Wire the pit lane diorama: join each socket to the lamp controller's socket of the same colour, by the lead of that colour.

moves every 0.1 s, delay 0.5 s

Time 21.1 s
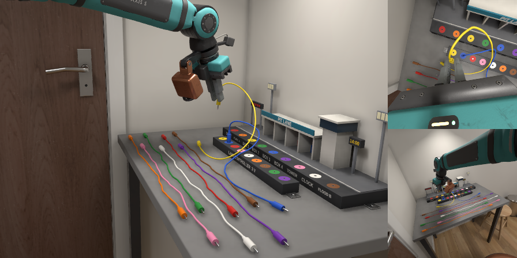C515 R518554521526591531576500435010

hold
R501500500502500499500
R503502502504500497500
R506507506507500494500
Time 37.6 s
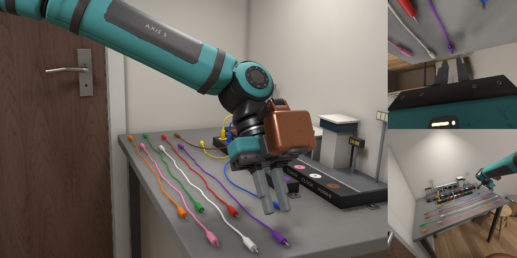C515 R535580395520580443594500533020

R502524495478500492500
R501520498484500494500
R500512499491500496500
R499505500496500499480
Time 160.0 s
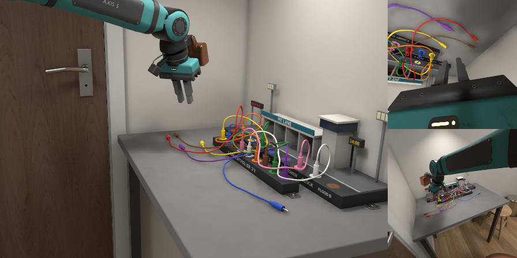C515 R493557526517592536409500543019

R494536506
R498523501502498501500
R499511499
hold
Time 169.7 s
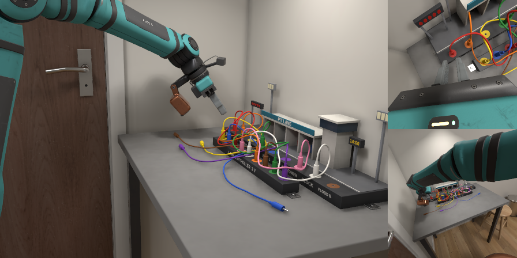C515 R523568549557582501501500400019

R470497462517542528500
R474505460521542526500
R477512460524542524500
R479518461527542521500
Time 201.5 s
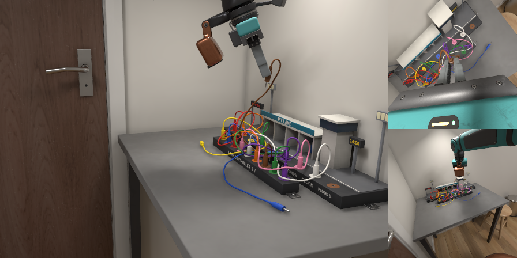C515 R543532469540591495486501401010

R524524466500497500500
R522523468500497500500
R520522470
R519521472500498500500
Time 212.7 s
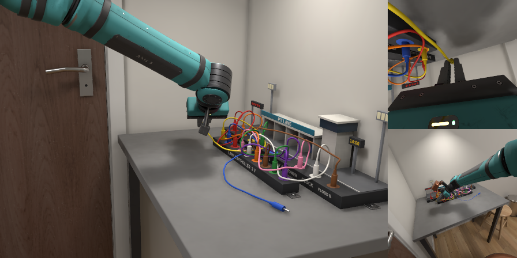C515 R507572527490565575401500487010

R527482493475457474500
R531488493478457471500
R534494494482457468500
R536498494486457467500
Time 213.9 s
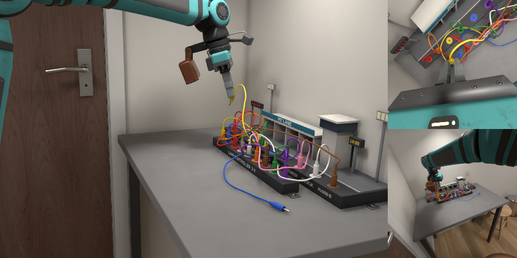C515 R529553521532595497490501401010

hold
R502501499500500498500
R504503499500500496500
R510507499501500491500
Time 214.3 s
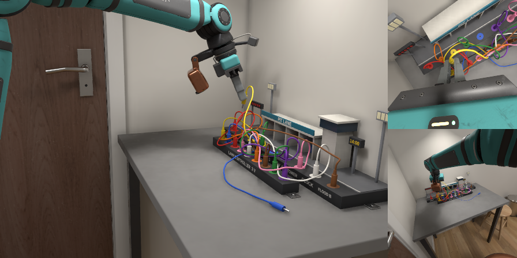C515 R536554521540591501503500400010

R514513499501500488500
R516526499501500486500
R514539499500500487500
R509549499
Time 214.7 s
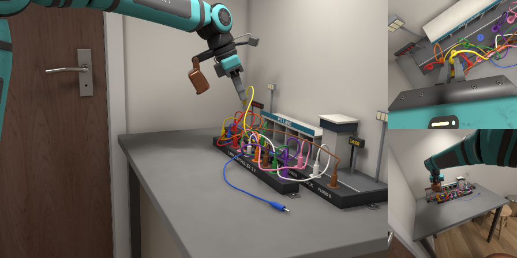C515 R537554521541591501503500400010

R504551499
R501543499
R499534499
R499523499
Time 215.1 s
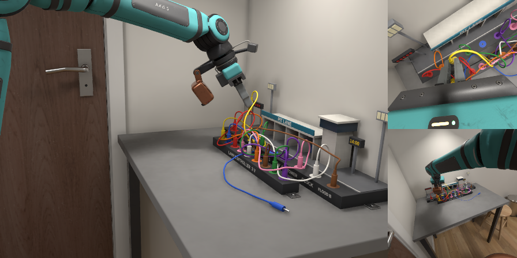C515 R541560521553585501502500400010

R499518499
R499514499
R499514499
R499512499500500501500
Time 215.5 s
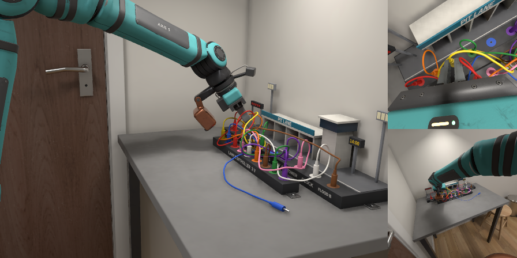C515 R543576521557582501503500400010

hold
R500504499
R500499499
R500498499
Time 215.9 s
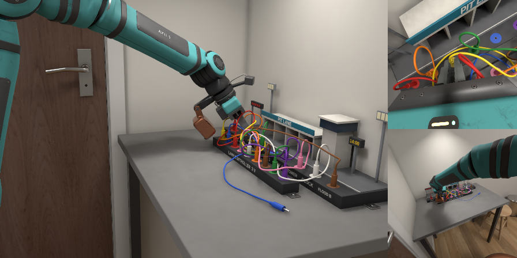C515 R543581521558581502503500400010

hold
hold
R499498499500500500510
hold
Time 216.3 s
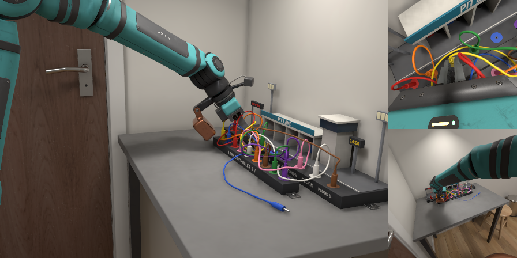C515 R543581521559581502503500400010

hold
hold
hold
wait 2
R500498499
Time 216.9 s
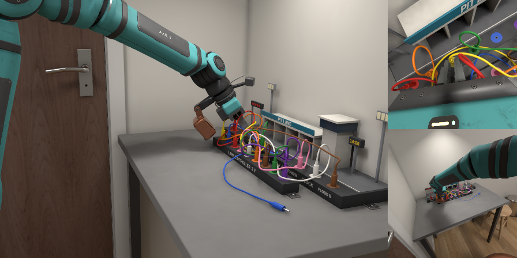C515 R543581521557582501503500400010

R499497499
R496493499
R492487499
R483475499
R475464498
R466451497500501500500
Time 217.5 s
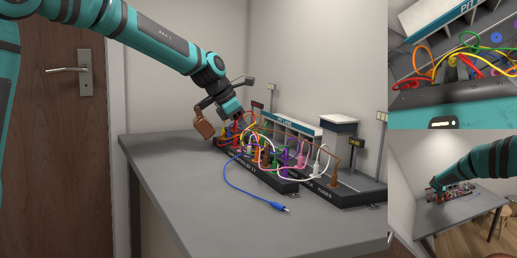C515 R543581521557582501503500400020

R461443495500504501500
R461441487501515504500
R464444478502526508500
R475458467503538511500
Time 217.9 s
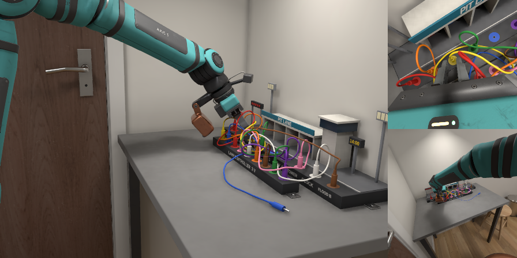C515 R541578521557582501503500400020

R485471461504545513500
R495485458506550514500
R502494457507552514500
R506499457509553512500
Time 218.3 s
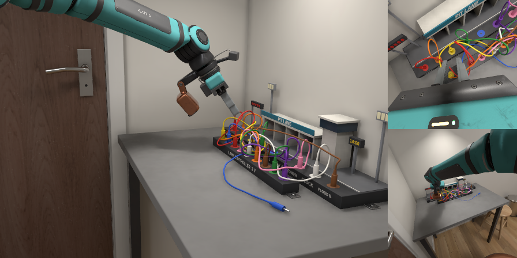C515 R529561520557582499498500400020

R508502458511553511500
R508503458513552509500
R509502459514551507500
R510503458515551505500
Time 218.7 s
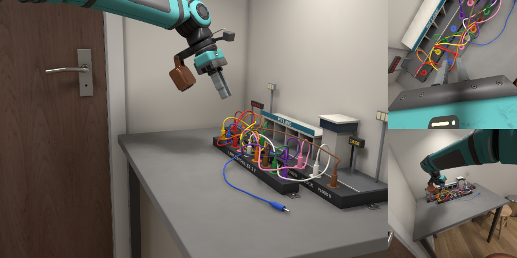C515 R523550509540590481454501411020

R510503458515551502500
R510503458515551500500
R510502458515551498500
R510503458515551495500
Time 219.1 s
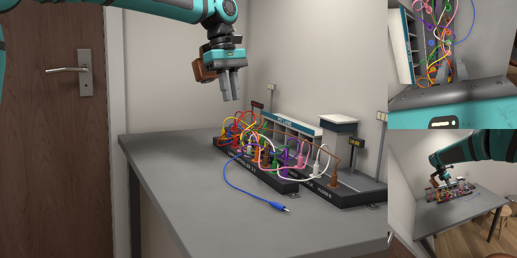C515 R525551496514596476412501453020

R510502457514551493500
R509503457512551491500
R510502457511551489500
R509503457510551488500
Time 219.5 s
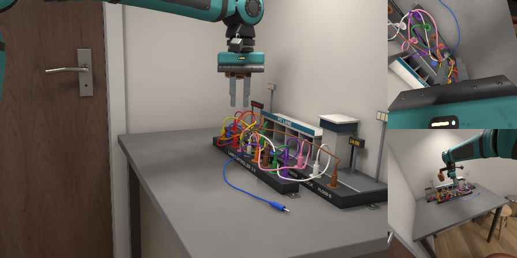C515 R529552482500599489400500509020

R509503456508551486500
R508503456505551485500
R508503456503551484500
R508504456501551484500
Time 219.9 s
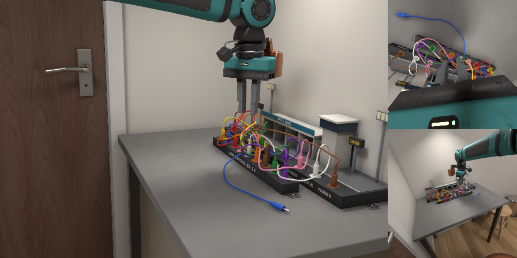C515 R532553468504600505422500562020

R508505456499551484500
R507509457496551484500
R506514457493551484500
R506525458491549485500
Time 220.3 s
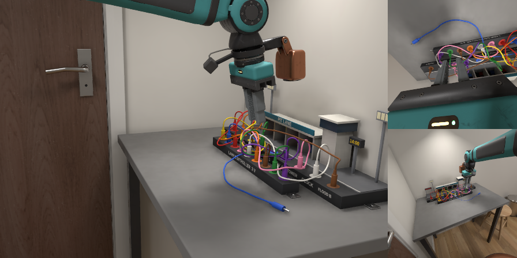C515 R536555454522597507469500595020

R506536460489545486500
R505545469490535489500
R503548479491523492500
R501540490494512495500
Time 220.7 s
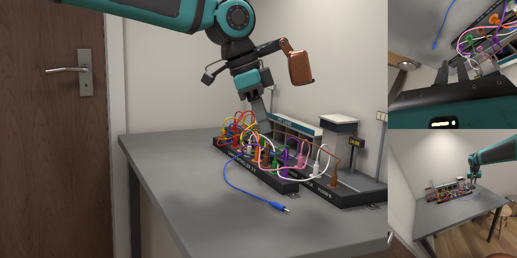C515 R538557440538592490527499596020

R500529496
R499516499
hold
hold
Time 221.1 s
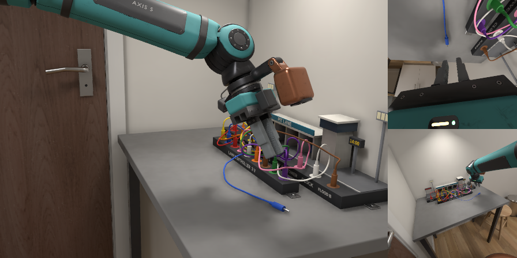C515 R540567427538584461571500570020

hold
hold
R500503499497501497500
R501507497492501494500
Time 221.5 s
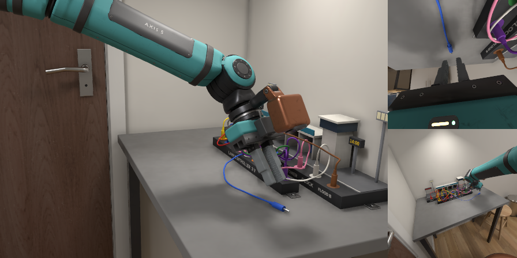C515 R541579424538580453578500562020

R502516495485501489500
R503522494481501486500
R502524496482501486500
R502520498487500489500
R500512499
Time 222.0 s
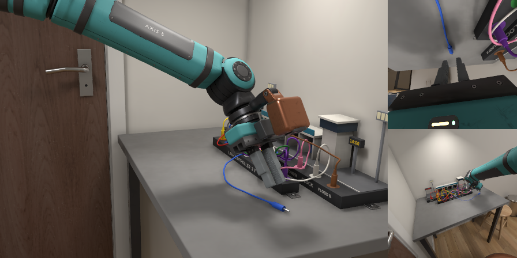C515 R541580424538579452578500562020

R500505499497500497480
hold
R499500500
hold
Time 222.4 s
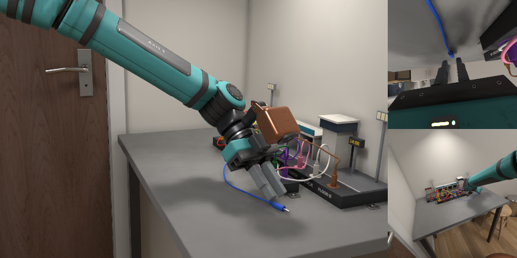C515 R542586422546564439579500561020

hold
hold
R499499500
R499494501
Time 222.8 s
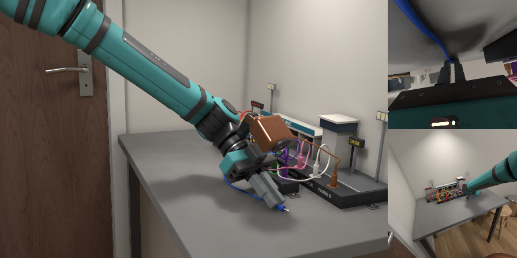C515 R542589422550557435579500561010

R498485501
R497469502
R496453504501500501500
R495439506505503504500
R495431507510508507500
R495432512518517511500
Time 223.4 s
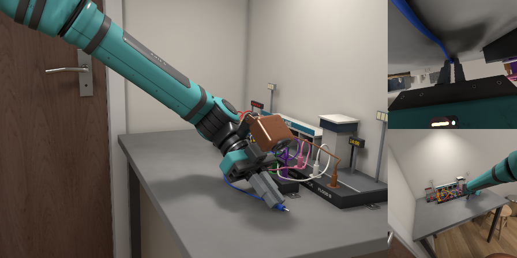C515 R542589422550557435579500561010

R496438519525527514500
R498450530531534514500
R500461539533539512500
R503474548535540508500
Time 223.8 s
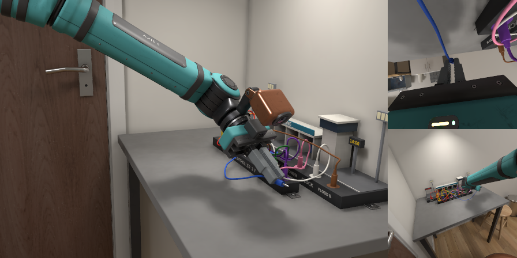C515 R541574424547560436580500559010

R504485554535541504500
R506495557536542500500
R506501558535542497500
R507504559535542492500
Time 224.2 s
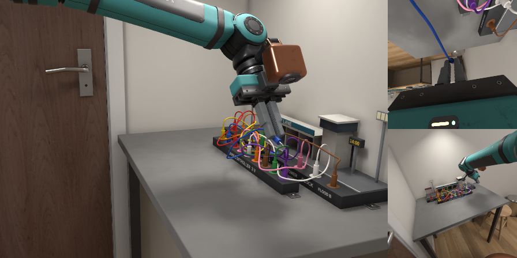C515 R540555430520582446594499533010

R508505559534542488500
R508506561532542484500
R509505561529541482500
R509505561523535483500
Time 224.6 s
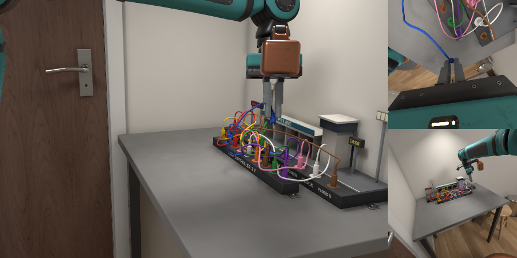C515 R542550448499598478599498487010

R509505558517527485500
R507505547510517490500
R505504534
R502502519502504498500
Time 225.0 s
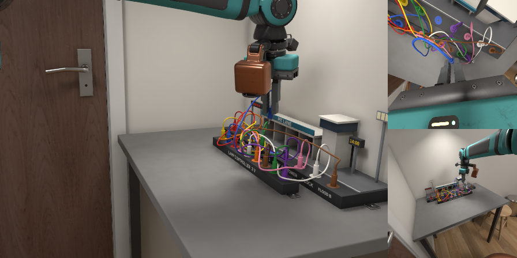C515 R544552467511599513582499443010

R501501509
hold
hold
hold
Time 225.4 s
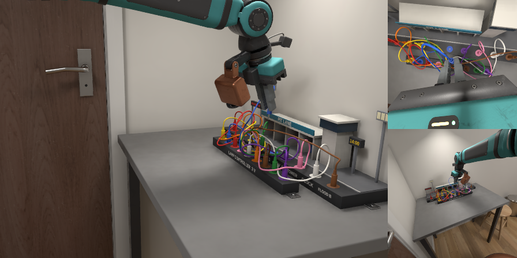C515 R547553485531592524562500422010

hold
hold
R501500500501500498500
R503502502503500496500
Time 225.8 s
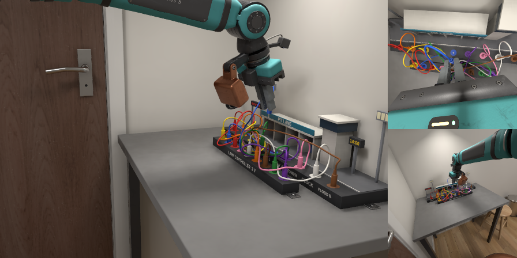C515 R548554488532591524561500421010

R507507505506500493500
R510512508508500490500
R512526509508500489500
R510539509508500490500
R507549506505500493500
R503551503
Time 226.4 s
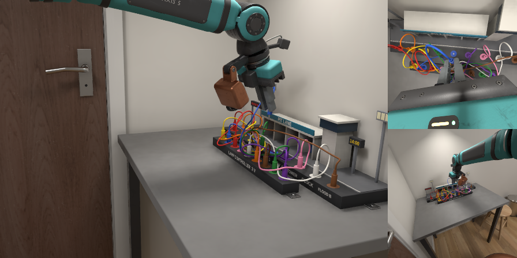C515 R549555489534590526561500421010

R500543500
R499534499
R499524499
R499519499
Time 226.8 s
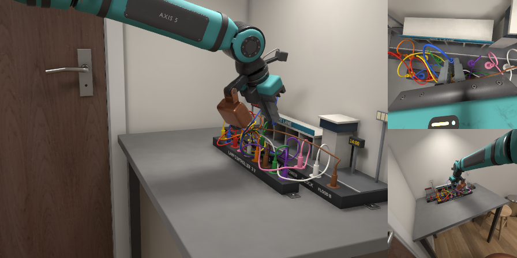C515 R552564492544583534561500421010

R499515499
R499515500
hold
hold
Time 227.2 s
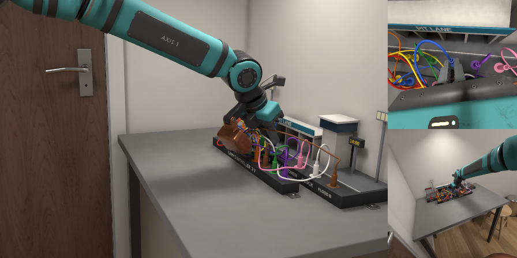C515 R553578492546582535561500421010

R499504500
R499499499
R499498499
hold
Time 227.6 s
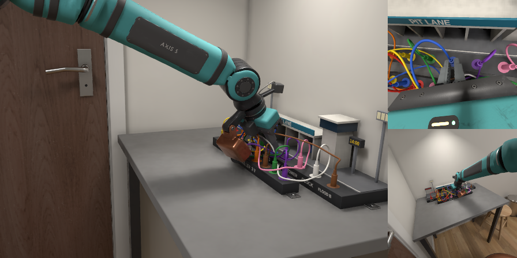C515 R553581492547581536561500421010

hold
hold
R499498500500500500510
hold
hold
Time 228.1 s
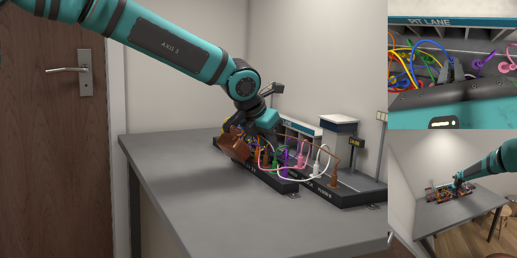C515 R553581492546581535561500421010

R499498499500500500497
hold
hold
hold
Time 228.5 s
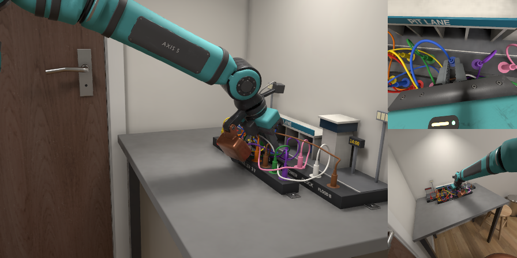C515 R553581492546582535561500421020

hold
hold
hold
R498496499500500500503
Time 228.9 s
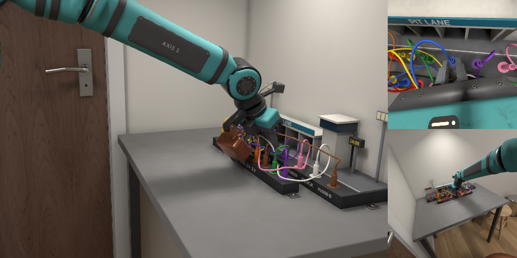C515 R553581492546582535561500421017

R496492497
R491483493
R484472488
R478460483
R472449479
R470441478499500502515
R469436480498500503500
R472437485497500505531
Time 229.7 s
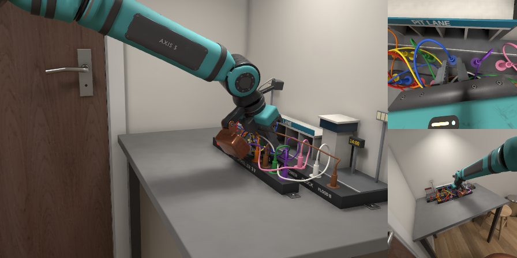C515 R551578491546582535561500421020

R477442490495500506500
R483452495495500506507
R489464498496500505500
R493477499
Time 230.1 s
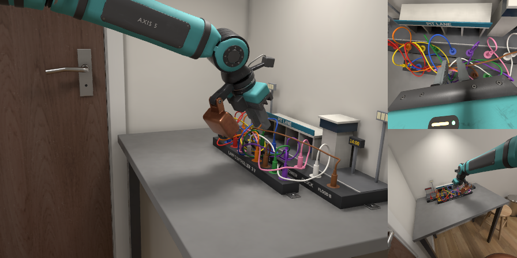C515 R543562485545582535561500421032

hold
hold
hold
hold
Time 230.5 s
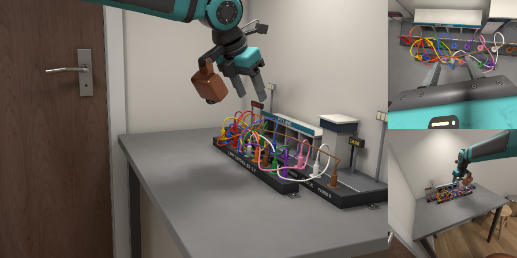C515 R536544482540586531561500421059

hold
hold
hold
hold
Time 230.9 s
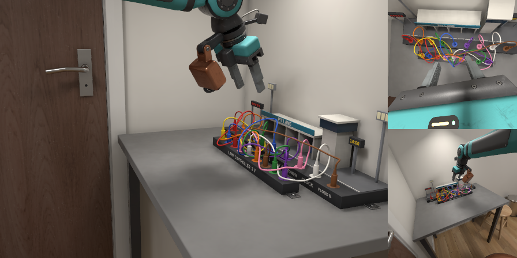C515 R535540481538588529561500421059

hold
hold
hold
hold
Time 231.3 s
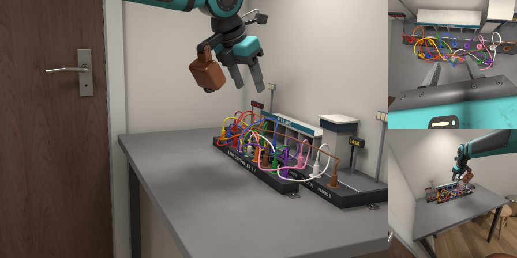C515 R535540481538588530561500421059

hold
hold
